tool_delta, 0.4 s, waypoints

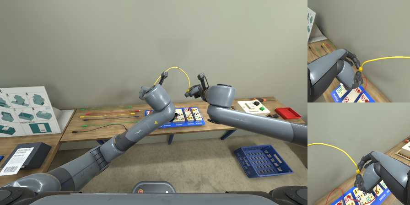R 185 388 421, -59 70 41, 68 15 71, 0, tips 17 35 108, 25 55 109, 6 45 63, -14 43 56. L -1 388 419, 41 70 59, 89 -16 -43, 0, tips 18 -35 108, 25 -56 109, 6 -45 64, -14 -43 56. Base. Head 0 48. Camera 624, 0 74 67, 100 0 0

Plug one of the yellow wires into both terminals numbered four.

R485503523500500500501t504514493i499488492m500500500r500500500 L500501501500500500501t503487492i499512492m500500500r500500500 B500500500
